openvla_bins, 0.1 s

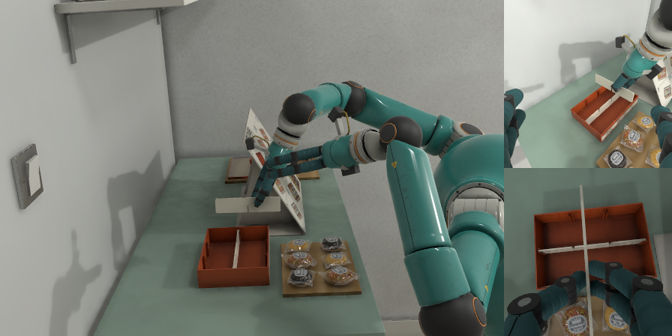R 16 74 1443, -38 87 31, 9 -30 95, 0, tips 0 -8 145, 12 7 147, -12 7 146. L 94 -8 1198, -65 18 73, 73 -11 68, 126, tips 0 75 145, 12 -74 147, -12 -74 147. Base. Camera 671, -6 -95 -30

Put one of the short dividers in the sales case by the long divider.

121 134 125 129 125 126 1 128 128 128 128 128 128 128 128 128 128 128 128 128 128 128 255 128 128 128 128 128 128 128 128 128 128 128 128
